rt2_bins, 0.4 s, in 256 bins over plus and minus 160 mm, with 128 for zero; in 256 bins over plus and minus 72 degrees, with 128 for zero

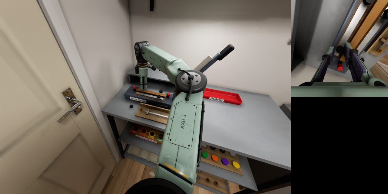R 840 170 91, 0 0 -100, -94 -34 0, 29. Base. Head 13 40. Camera 239 18 507, 75 17 -64, 22 -98 0

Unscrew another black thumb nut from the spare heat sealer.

0 128 128 128 128 128 128 226 128 128 128 128 128
